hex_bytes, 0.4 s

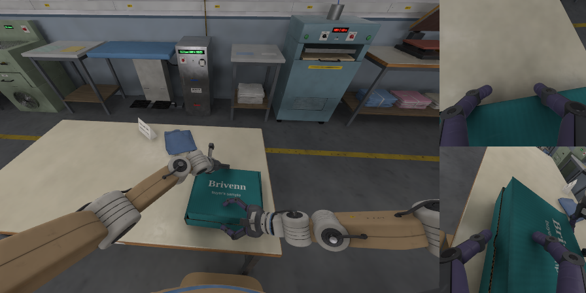R 19 580 232, -77 54 35, 11 -43 90, 59, tips 0 -39 146, 0 37 146. L -8 615 477, 29 78 55, 95 -18 -25, 61, tips 0 39 146, 0 -39 147. Base. Camera 677, 0 71 70, 100 0 0

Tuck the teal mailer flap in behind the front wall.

8117747F3800800800849800800800800800800800800800800800800846800800800800800800800800800
